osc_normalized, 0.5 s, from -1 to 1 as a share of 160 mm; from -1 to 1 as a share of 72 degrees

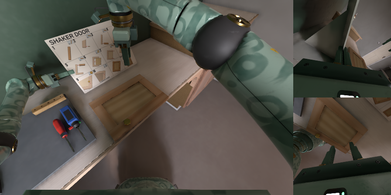R 572 77 1017, -1 0 -100, 100 1 -1, 45. L 650 407 882, 66 -74 -12, -61 -62 49, 3. Base. Head 0 53. Camera 180 0 1273, 60 0 -80, 0 -100 0

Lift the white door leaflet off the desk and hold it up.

[0.000, 0.000, 0.000, 0.000, 0.000, 0.000, 0.17, -0.022, -0.019, 0.111, 0.000, 0.000, 0.000, 0.99, 0.000, 0.000, 0.000, 0.000, 0.000]
